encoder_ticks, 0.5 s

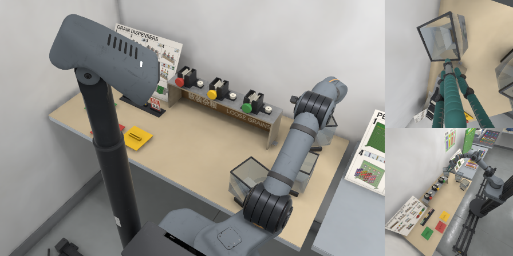R joints 21 -21 51 67 14 44 -1, 807 18 200, 45 26 -86, -36 -82 -44, 30. Torso joints 761. Base. Camera -335 -183 1164, 60 40 -69, 54 -84 -1
2287,1812,2629,2808,2209,2543,2039,30,761,0,0,2048

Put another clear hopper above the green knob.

2303,1831,2688,2706,2235,2626,1935,30,761,0,0,2048
